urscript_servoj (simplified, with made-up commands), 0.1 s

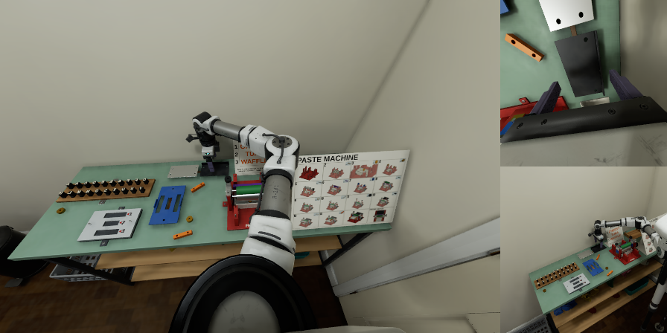R joints 25 90 -97 75 -89 83 -38, 839 130 73, 1 -1 -100, 100 -2 1, 92. Torso joints 666. Base. Camera 249 -6 657, 68 -5 -73, -8 -100 0
servoj([0.4378, 1.5676, -1.6997, 1.3169, -1.5540, 1.4445, -0.6718])
rq_move(42)
set_torso([0.666])
set_base([0.000, 0.000, 0.0000])

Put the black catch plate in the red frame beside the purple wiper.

servoj([0.4369, 1.5624, -1.7038, 1.3152, -1.5582, 1.4391, -0.6705])
set_base([0.000, 0.000, -0.0001])
